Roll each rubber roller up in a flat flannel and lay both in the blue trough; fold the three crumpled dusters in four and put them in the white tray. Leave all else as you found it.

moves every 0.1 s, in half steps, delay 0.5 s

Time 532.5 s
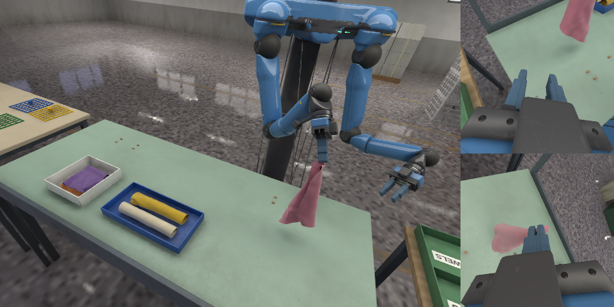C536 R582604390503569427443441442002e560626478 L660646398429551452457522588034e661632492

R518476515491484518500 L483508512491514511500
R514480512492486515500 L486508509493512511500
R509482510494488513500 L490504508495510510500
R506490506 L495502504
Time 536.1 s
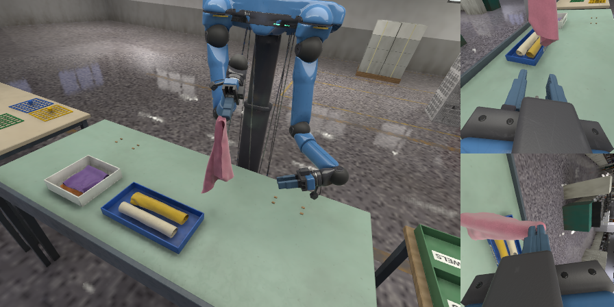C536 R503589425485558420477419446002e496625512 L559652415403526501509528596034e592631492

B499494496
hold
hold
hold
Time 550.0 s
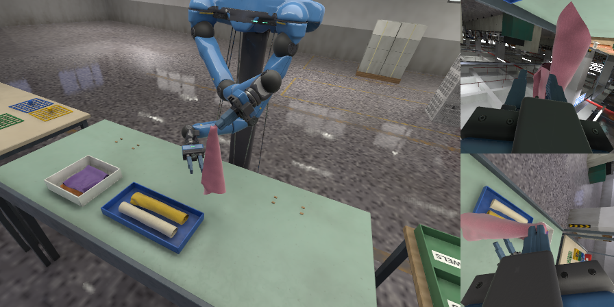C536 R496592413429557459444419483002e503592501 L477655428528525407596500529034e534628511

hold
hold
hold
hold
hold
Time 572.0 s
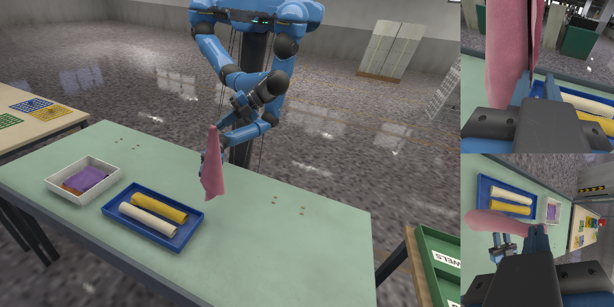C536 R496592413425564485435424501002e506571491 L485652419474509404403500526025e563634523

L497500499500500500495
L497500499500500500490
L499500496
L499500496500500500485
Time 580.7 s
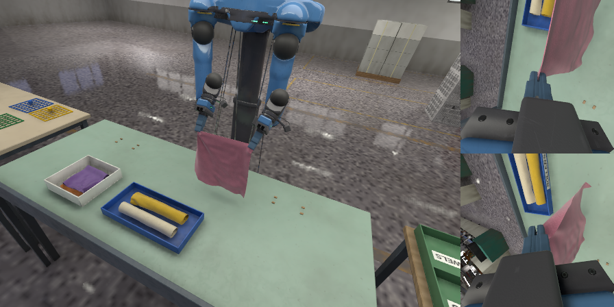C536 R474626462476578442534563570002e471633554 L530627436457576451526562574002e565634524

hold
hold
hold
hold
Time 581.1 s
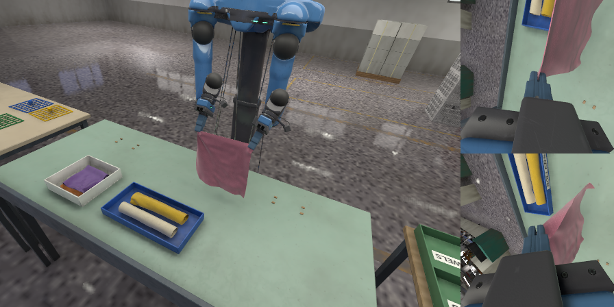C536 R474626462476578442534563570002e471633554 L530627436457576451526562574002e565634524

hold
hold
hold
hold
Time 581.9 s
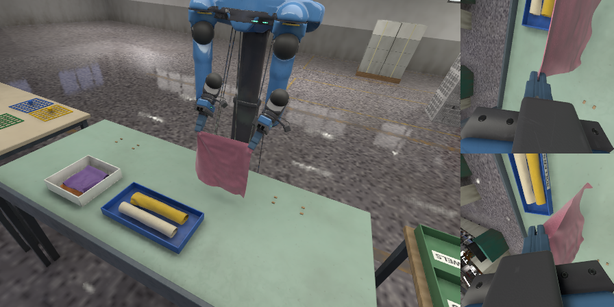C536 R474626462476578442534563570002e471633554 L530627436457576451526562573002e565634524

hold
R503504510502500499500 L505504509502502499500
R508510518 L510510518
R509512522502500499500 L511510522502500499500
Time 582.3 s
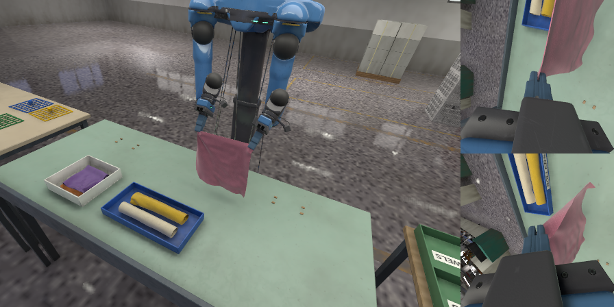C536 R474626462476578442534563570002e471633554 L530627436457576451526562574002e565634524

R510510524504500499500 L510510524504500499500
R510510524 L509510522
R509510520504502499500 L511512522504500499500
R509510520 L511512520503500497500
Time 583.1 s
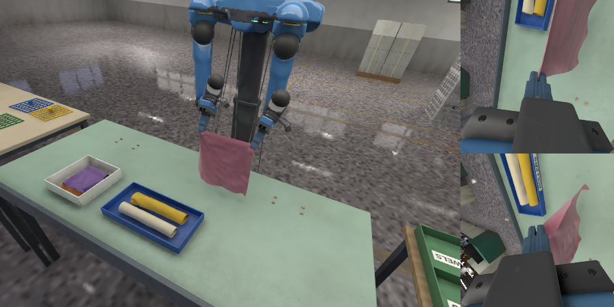C536 R476630468477580444534561572002e470634559 L533630442457577454527560575002e566634530

hold
hold
hold
hold
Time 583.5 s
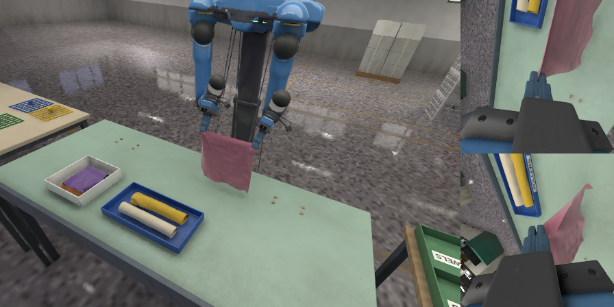C536 R478631472478581445535559573002e469634562 L535631445458579455528558576002e566634535

L502498499
hold
L502500499
hold
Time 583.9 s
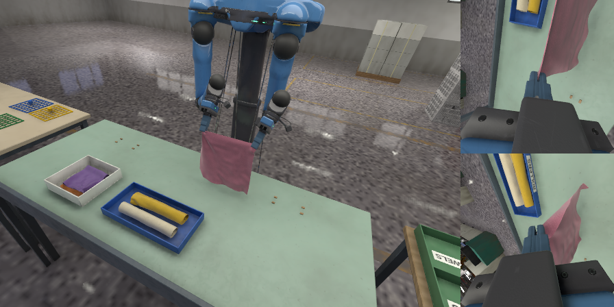C536 R478631471478581446535559573002e469634562 L535632445458579455528558576002e566634535

hold
hold
hold
hold
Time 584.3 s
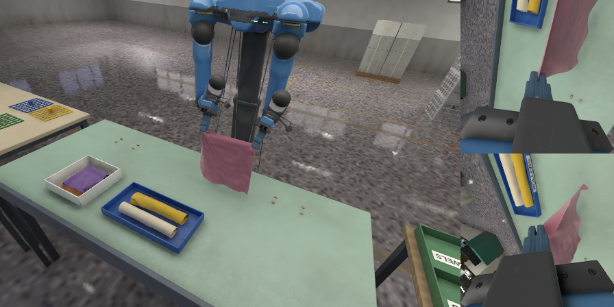C536 R478631471478581445535559573002e469634562 L535631445458579455528558576002e566634534

hold
hold
hold
R496514495 L499512496
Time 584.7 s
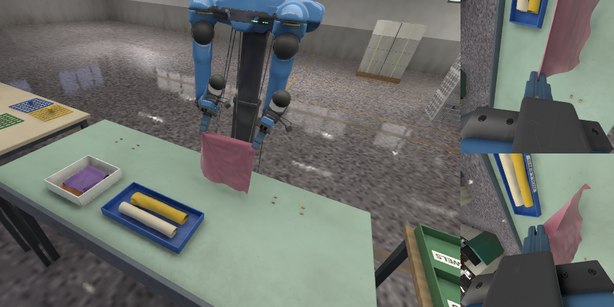C536 R478631471478581445535559573002e469634562 L535632445458579455528558576002e566634534

R494526489502500499500 L495526491502500499500
R493532485 L493530485
R491532484501500497500 L492530482502502499500
R490526482 L492526482
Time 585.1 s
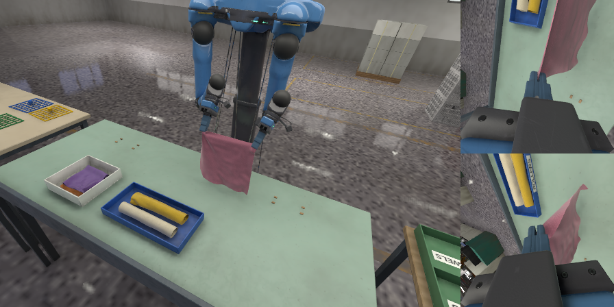C536 R478631471478581445535559573002e469634562 L535632445458579455528558576002e566634534

R491520480502500499500 L491520480501500497500
R489516478 L491518478503500497500
R488516477502500499500 L490516476
R488516477504502499500 L488514477502500499500
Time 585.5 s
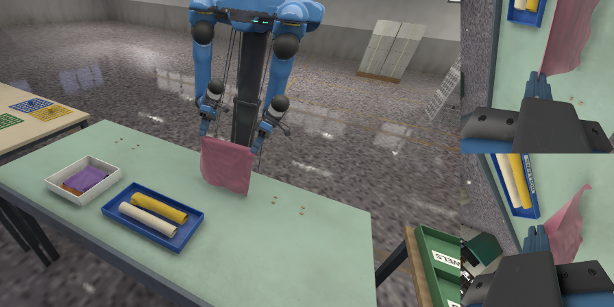C536 R477637469478582446535558574002e469634563 L534637442458580456528557577002e566634535

R488514475 L488514477
R488514475502500499500 L489514474502500499500
R488516477 L489516474
R488516475502500499500 L489516474502500499500
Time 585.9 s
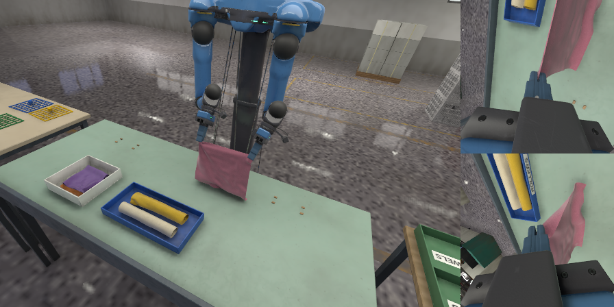C536 R474642464479582447535557575002e469634562 L532642437459581458530556578002e566634532

R488518475 L488518475
R487520473502500499500 L487520473501500497500
R484520471 L488520470501500497500
R484522470502500499500 L486520469502500499500
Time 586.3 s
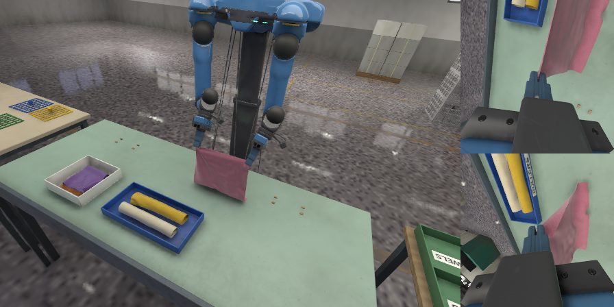C536 R472645458480584449536555576002e469634558 L529645432459582459530554579002e565634527

R486522469 L486522469502500499500
R486522469502500499500 L486522469502500499500
R486522469 L486522471
R484522470 L488522470501500497500
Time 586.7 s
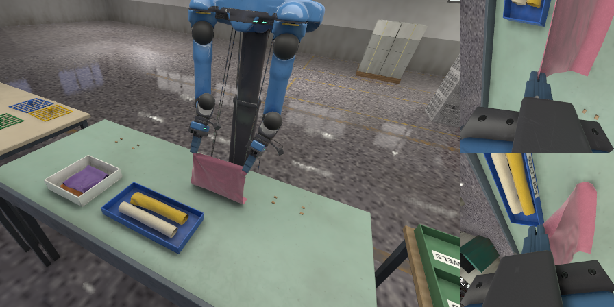C536 R469649453480584450536554576002e469633554 L526649427460582460530553579002e564634521

R485522473502500499500 L488522470
R487518473 L487518473
R488518475502502499500 L488518475502500499500
R488516477 L490516476
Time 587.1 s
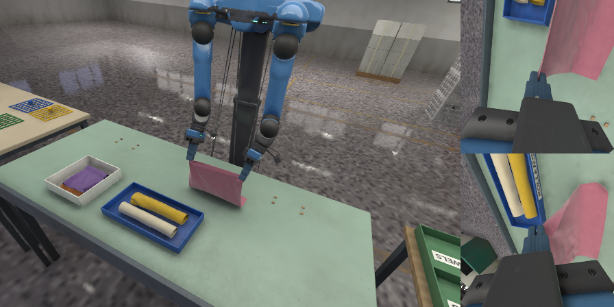C536 R466655445481585452536552577002e469632549 L523655419460583462531552580002e563634515

R489516480 L491514480
R492514482 L493512484
R493510485502500499500 L494510487
L498504492
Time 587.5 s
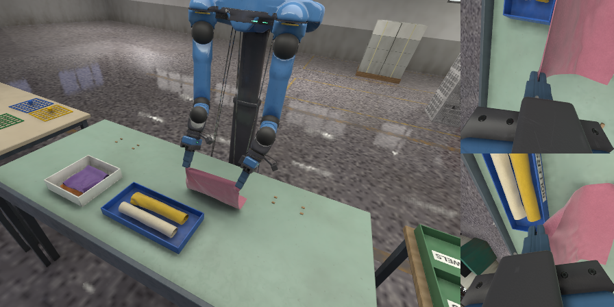C536 R462660439481586453537551578002e469631544 L520660412461584462531551580002e561633509

hold
hold
hold
hold
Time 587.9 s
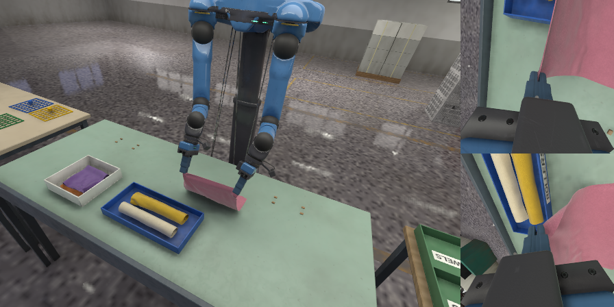C536 R460663434481586453537550578002e468630540 L518663408461584463531550581002e560632505

R498510501503496501500 L500510500497504497500
R499520503504494501500 L501520502494508496500
R501526504505492503500 L501526504492510494500
R501528504506490504500 L501528504491510492500
R502528506506490504500 L502528506492510494500
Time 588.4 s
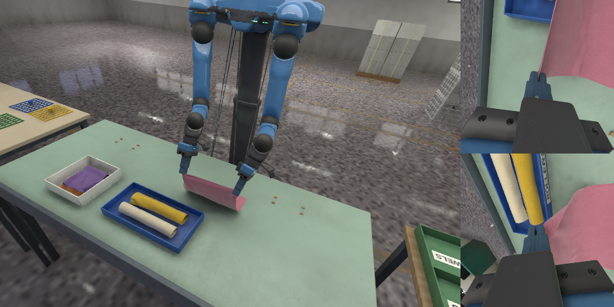C536 R460664434482587454537550578002e468629539 L518663407461584463531550581002e560632504

R502526506507490502500 L502526506491508497500
R504524507507490502500 L502524508491506499500
R503520510507490502500 L504520511493506498500
R505518515505490503500 L507518515494504500500
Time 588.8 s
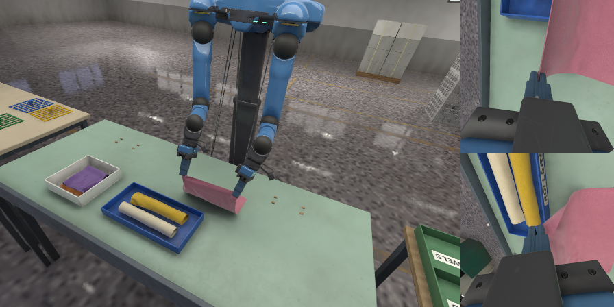C536 R460667434483588455533548581002e468629539 L518667407462584462537552577002e560632506

R508518518505488503500 L508516518492504501500
R509518522504488501500 L510516524492504501500
R510516524504488501500 L511516526492502502500
R512514525504488501500 L511516526492502502500
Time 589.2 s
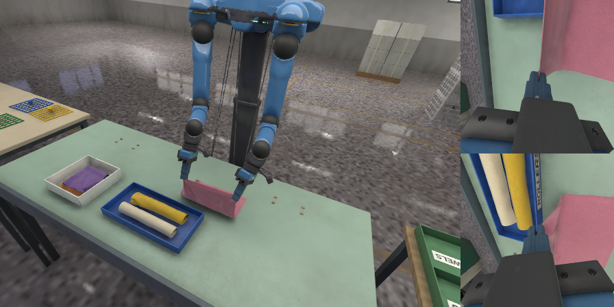C536 R461673435484589458526545586002e468629539 L518673409462583459543556571002e561633510

R513514527506486500500 L513514527492502501500
R511516528506486500500 L514514529492502502500
R511516528504488501500 L512516530492502502500
R513516527504488501500 L511516528492502502500
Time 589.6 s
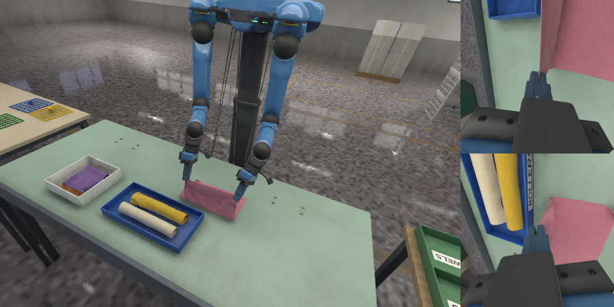C536 R462678439486591460518542589002e468630542 L519677413460580455545559566002e563634516

R512516525506486500500 L511516526494500502500
R511518528506486500500 L511518526494500502500
R513518527506486500500 L511520528
R514520529506484500500 L512520530496500501500
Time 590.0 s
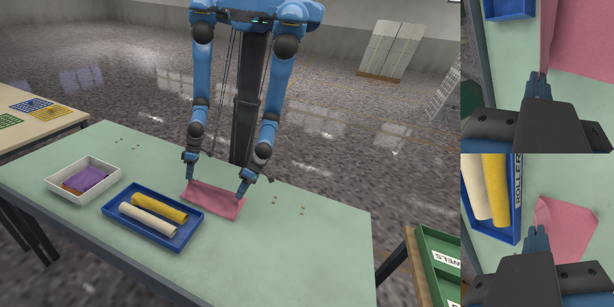C536 R465681445490592463508538592002e468631546 L522681419458577451545564562002e565634525

R514522531508482499500 L512522532494500502500
R514520531508482499500 L512522532494502502500
R514520531509484501500 L512520530496502501500
R514518529506486500500 L513520527496500501500
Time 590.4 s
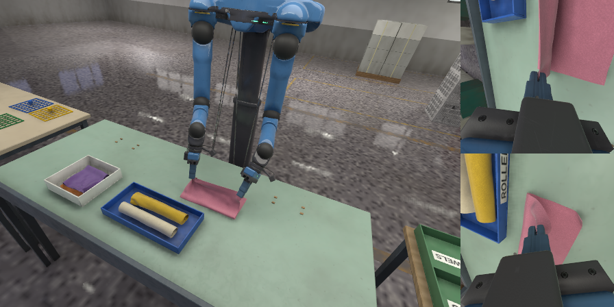C536 R468685451494594466499534594002e468632551 L525685425457574448545568559002e567634533

R513516527506486500500 L511518526
R510514524506488500500 L509516522498500501500
R508512518504490499500 L507512516498500501500
R505506509502494499500 L503506510
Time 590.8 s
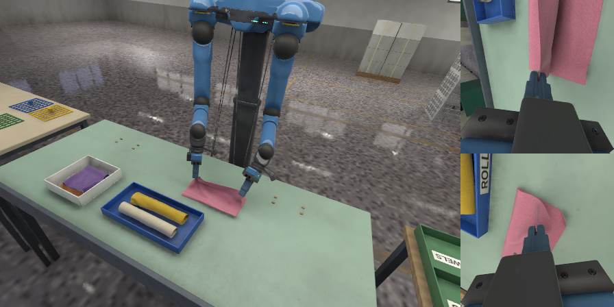C536 R471689456497595470488530595002e468633555 L527689431456572446544570557002e568633541

hold
hold
hold
hold
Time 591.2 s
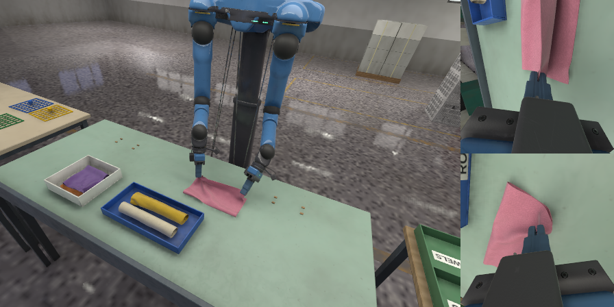C536 R474693463500597475476524594002e468634558 L530694437455570444544571555002e569631546

hold
R498500501501486504500 L501502502
R498502501503472510500
R501502502506468511500 L501504502
R501502502505470509500 L501504502
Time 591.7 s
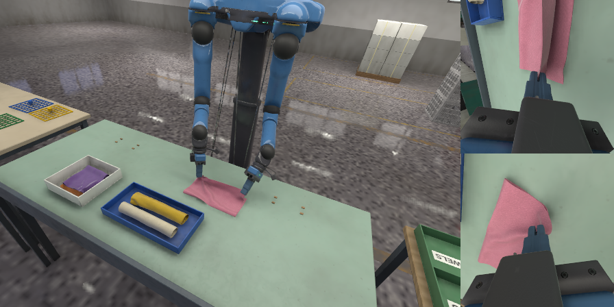C536 R474694465501597476474524594002e468634558 L530695438455570444543572554002e569631547

R498504501505470509500 L501504502
R496504501505468509500 L501504502
R499502503505468509500 L501504502
R499502503505468509500 L501504502
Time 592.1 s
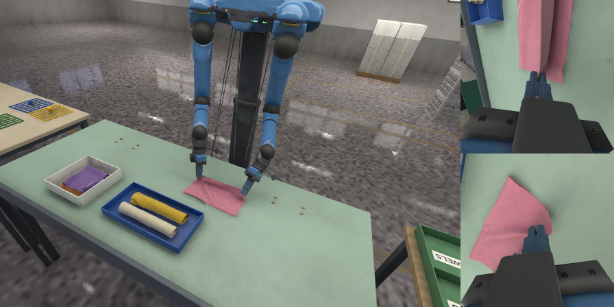C536 R474694465500597477461521590002e468634558 L530695439455570444543572554002e569631547

R500502500504468507500 L501504502
R498502501504468507500 L501504502
R499502503505468509500
R499502503507468508500 L501502502
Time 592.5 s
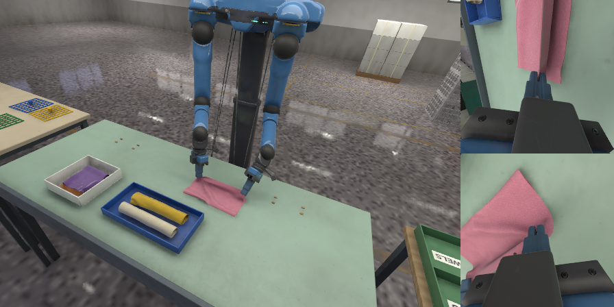C536 R474695465499598481439514578002e468633556 L530696439455570444543572554002e569631547

R497502503506468506500 L501504502
R497502503506468506500
R497504503507468508500 L502502499
R496504501507470508500 L504502499
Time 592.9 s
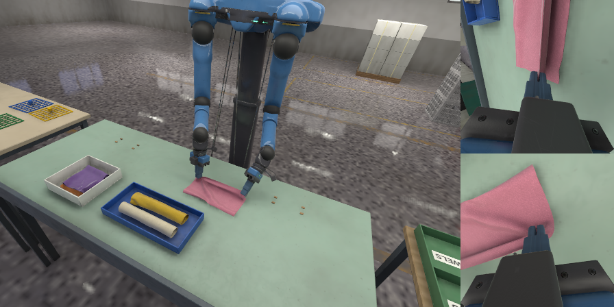C536 R474696465497599484421508561002e468633554 L530697439455570444543572555002e569631547

R496502501504482505500 L504502499
hold
hold
hold
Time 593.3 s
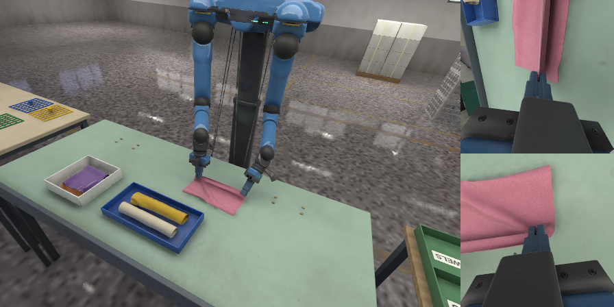C536 R474696465496599487408502540002e468633552 L530698440455570444543572555002e569631547

R497504511 L502502506
R497510516 L502506512
R497512518 L501510516
R498512520 L501510516
R497512518 L500510513
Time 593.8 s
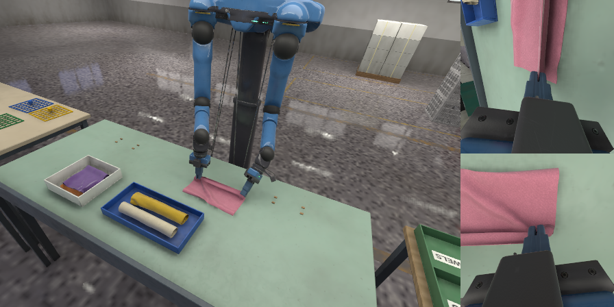C536 R474696465496599488404499530002e469633551 L530698440454570445543572555002e569631547

R497514511 L499508509
R499512503 L501506502
R499512496 L503506495
R497512490 L501504489
